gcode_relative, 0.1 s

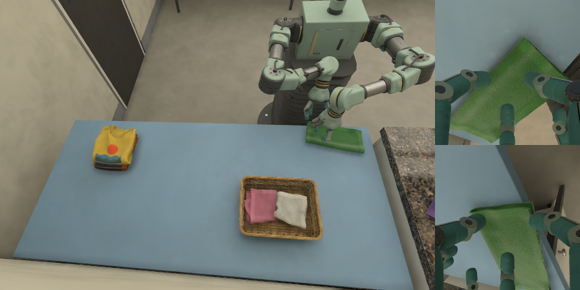R 389 -56 878, 45 -6 -89, -45 84 -29, 57, tips 0 -36 146, 32 18 147, -31 18 146. L 504 -32 901, 1 0 -100, -51 -86 0, 44, tips 0 30 146, 26 -15 147, -26 -15 146. Base. Camera 1113 -409 1835, -49 -10 -87, -8 99 -7

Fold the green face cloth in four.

T1 G91 G1 X-0.9 Y0.6 Z-2.9 A0.6 B-0.5 C-1.7 S56.6
T2 G91 G1 X-0.5 Y-4.1 Z-2.0 A-0.1 B0.4 C-0.7 S44.1
